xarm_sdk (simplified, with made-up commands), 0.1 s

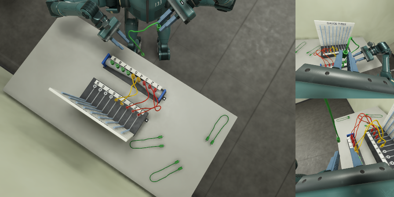R 406 -111 329, 45 65 -61, 82 -57 0, 34. L 429 57 544, 50 -72 -48, -82 -57 0, 15. Base. Camera 791 18 1187, -13 -1 -99, -2 100 0
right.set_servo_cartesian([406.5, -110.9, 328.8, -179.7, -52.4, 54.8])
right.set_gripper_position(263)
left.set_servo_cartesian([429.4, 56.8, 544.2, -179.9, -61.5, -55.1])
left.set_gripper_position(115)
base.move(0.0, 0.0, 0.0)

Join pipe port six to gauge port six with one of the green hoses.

right.set_servo_cartesian([406.9, -110.7, 328.6, -179.6, -52.4, 54.7])
left.set_servo_cartesian([430.0, 56.9, 544.0, -180.0, -61.6, -55.1])
left.set_gripper_position(0)
base.move(1.2, 0.9, 0.0)
